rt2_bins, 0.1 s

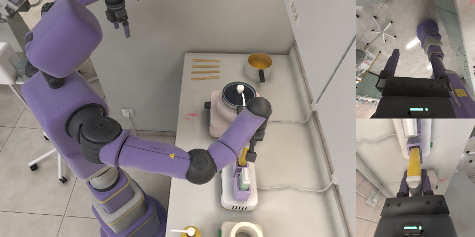R 391 -345 232, -1 0 -100, -71 70 1, 24. L 358 280 355, 0 0 -100, 0 -100 0, 68. Camera -29 -554 946, 37 48 -80, 76 -64 -4

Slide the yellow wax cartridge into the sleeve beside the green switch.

0 127 129 118 128 128 128 255 128 128 128 128 128 128 0
